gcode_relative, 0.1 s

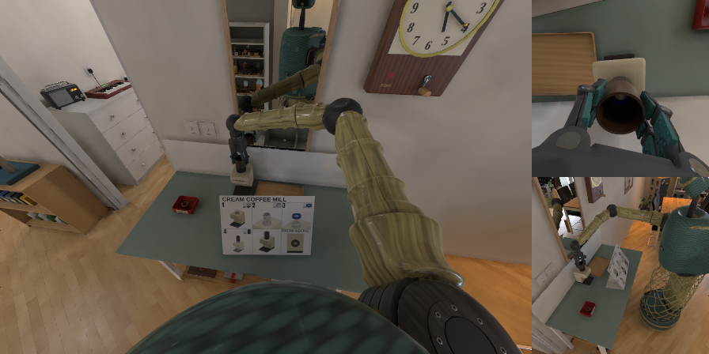R 905 -179 993, 0 0 -100, 76 65 0, 55. Base. Head -21 44. Camera 127 -31 1628, 67 -26 -70, -36 -93 0

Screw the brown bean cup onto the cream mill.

G91 G1 X0.4 Y-0.1 Z-0.1 A-0.1 B0.1 C-11.0 S45.0
